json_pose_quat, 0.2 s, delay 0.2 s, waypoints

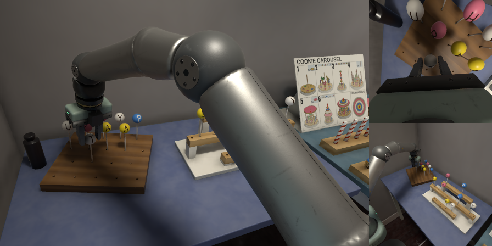R 674 288 119, 14 12 -98, 38 -92 -6, 40. Base. Camera 45 266 543, 78 -35 -52, -37 -93 6
{"arm": {"position": [0.674, 0.288, 0.119], "rotation": [0.047, -0.977, -0.193, -0.079], "gripper": 0.040}, "base": [0.000, 0.000, 0.000]}

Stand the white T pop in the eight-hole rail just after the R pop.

{"arm": {"position": [0.675, 0.288, 0.115], "rotation": [0.046, -0.978, -0.185, -0.079], "gripper": 0.035}}
